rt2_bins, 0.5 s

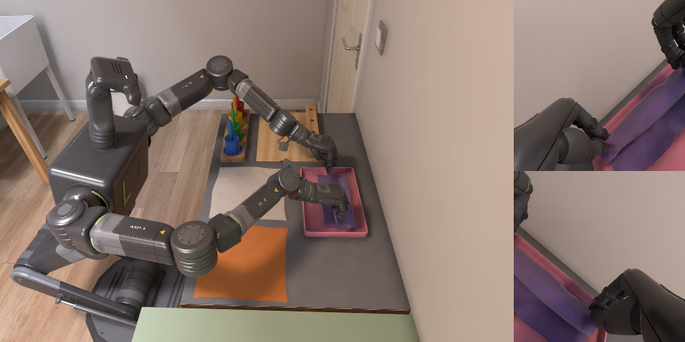R 744 29 73, 36 9 -93, 90 22 37, 0, tips 16 45 124, 22 54 127, 5 50 126, -12 46 122, -28 49 109. L 724 220 73, 36 -5 -93, -92 14 -37, 0, tips 14 -43 125, 25 -49 125, 7 -50 125, -10 -43 56, -22 -42 51. Base. Camera 633 -726 891, -12 73 -67, 99 14 -4

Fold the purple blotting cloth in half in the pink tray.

0 117 128 102 128 131 128 255 128 128 128 128 128 128 128 128 128 128 128 128 128 128 128 117 128 103 128 131 129 255 128 128 128 128 128 128 128 128 128 128 128 128 128 128 128 128 128 128
